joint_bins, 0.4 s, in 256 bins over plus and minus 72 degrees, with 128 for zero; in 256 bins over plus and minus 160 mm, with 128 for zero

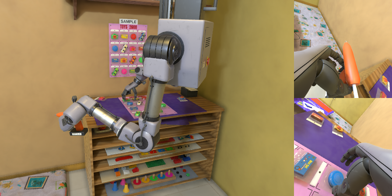R joints 17 38 74 65 -70 -54, 514 -485 799, 0 -1 -100, 77 64 0, 64, tips 14 7 124, 24 86 125, 5 86 125, -12 41 61, -27 38 56. L joints 1 2 112 33 -67 53, 513 145 876, 16 -87 -47, -87 -34 34, 29, tips 15 -16 124, 23 -74 126, 5 -45 63, -12 -43 55, -28 -40 50. Torso joints 452. Base. Camera -205 933 1357, 35 -88 -32, -92 -39 4

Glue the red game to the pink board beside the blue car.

104 108 169 67 140 210 182 128 128 128 128 128 128 128 128 128 128 127 131 128 128 129 128 128 128 128 128 128 37 128 128 128 128 128 128 128 128 128 128 128 128 128 128 128 128 128 128 128
